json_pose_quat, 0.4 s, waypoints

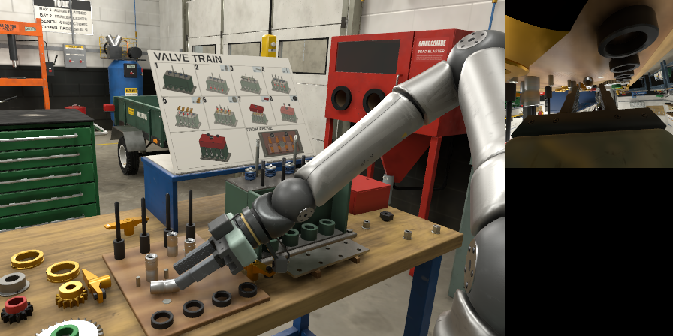R 466 143 31, 28 80 -53, -94 33 0, 37. Base. Camera -55 367 366, 80 -54 -26, -55 -83 4
{"arm": {"position": [0.466, 0.143, 0.031], "rotation": [0.395, -0.506, 0.714, 0.280], "gripper": 0.037}, "base": [0.000, 0.000, 0.000]}

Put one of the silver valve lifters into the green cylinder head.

{"arm": {"position": [0.468, 0.151, 0.013], "rotation": [0.396, -0.506, 0.714, 0.279]}}
